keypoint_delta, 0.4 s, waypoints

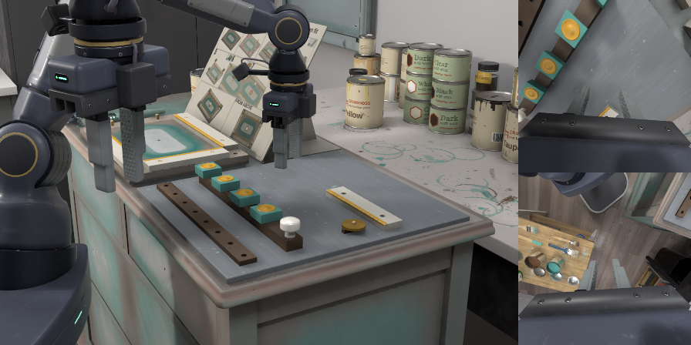R -141 243 657, 0 100 0, 62 0 78, 26. L 47 401 1166, 0 100 0, 45 0 89, 52. Base. Camera 480, 0 35 94, 100 1 0

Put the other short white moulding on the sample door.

R500500500500500500500500500 L592500434525500479476500519 B500500500
